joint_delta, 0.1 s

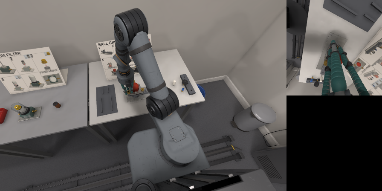R joints -10 -13 35 125 -7 22 -138, 497 143 114, 1 0 -100, 41 91 0, 30. Torso joints 825. Camera 6 153 844, 51 -12 -85, -23 -97 0

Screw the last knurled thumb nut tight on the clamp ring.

R532454509494505496311500
